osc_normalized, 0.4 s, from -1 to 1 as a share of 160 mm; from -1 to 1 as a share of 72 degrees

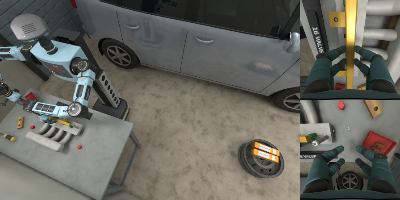R 372 -269 1000, 0 1 -100, -1 -100 -1, 26, tips 18 -21 131, 19 21 131, -19 22 131, -19 -22 131. L 404 0 949, 0 0 -100, 100 -1 0, 13, tips 18 15 131, 19 -14 131, -19 -14 130, -19 15 131. Base. Camera 511 877 1950, -42 -21 -88, -34 94 -6

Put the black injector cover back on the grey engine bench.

[0.000, 0.000, 0.000, 0.000, 0.000, 0.000, 0.54, 0.000, 0.000, 0.000, 0.000, 0.000, 0.000, 0.000, 0.000, 0.000, 0.000, 0.000, 0.000, -0.001, 0.002, -0.059, 0.000, 0.000, 0.000, 1.00, 0.000, 0.000, 0.000, 0.000, 0.000, 0.000, 0.000, 0.000, 0.000, 0.000, 0.000, 0.000, 0.000, 0.000, 0.000]
